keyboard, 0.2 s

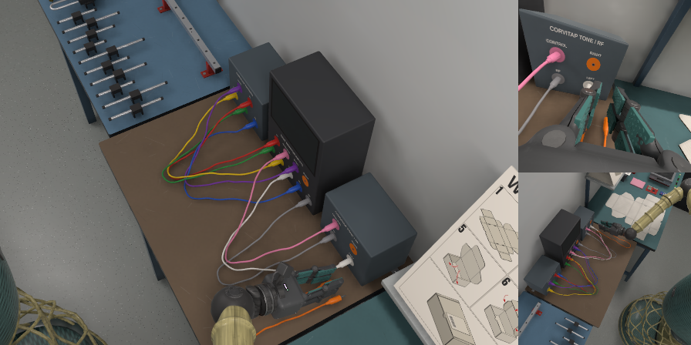R 150 1258 559, 87 30 39, 41 0 -91, 22. Camera 1333, 0 83 55, 100 0 0

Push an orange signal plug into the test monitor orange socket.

> f17
